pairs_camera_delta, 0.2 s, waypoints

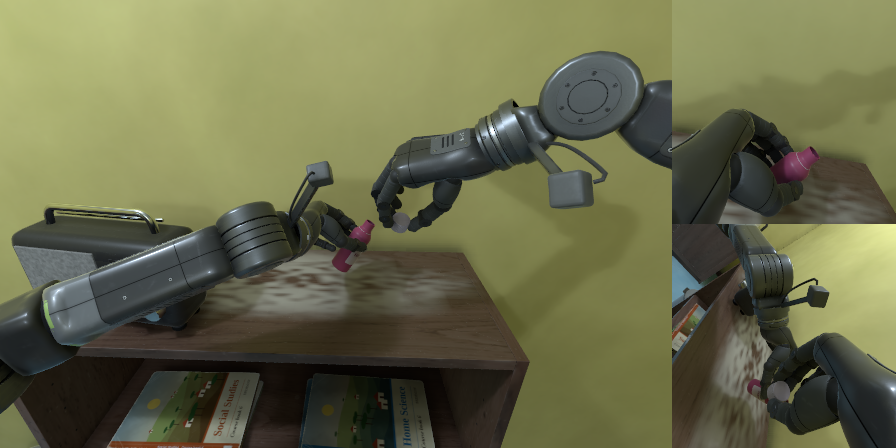R 87 -6 432, -15 62 77, -96 -27 3, 16, tips 16 31 124, 22 63 126, 5 61 126, -12 56 122, -28 58 109. L 32 23 556, 74 38 55, 29 56 -78, 27, tips 16 -24 124, 22 -66 126, 5 -66 125, -12 -64 122, -28 -62 109. Camera 365, 0 -91 -42

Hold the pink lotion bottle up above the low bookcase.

R: position x=-13 y=-10 z=+12 rotation rx=-3.6 ry=-1.7 rz=-4.6 grip=-15 thumb thumb_x=+1 thumb_y=+13 thumb_z=-4 index index_x=-1 index_y=-8 index_z=-3 middle middle_x=+0 middle_y=-5 middle_z=-2 ring ring_x=+0 ring_y=+1 ring_z=+0 little little_x=+0 little_y=+1 little_z=+0 | L: position x=+2 y=-1 z=-15 rotation rx=+5.9 ry=+7.4 rz=-6.5 grip=-15 thumb thumb_x=+1 thumb_y=-35 thumb_z=-13 index index_x=-2 index_y=+20 index_z=-7 middle middle_x=+0 middle_y=+8 middle_z=-3 ring ring_x=+0 ring_y=+6 ring_z=-2 little little_x=+0 little_y=-1 little_z=+0
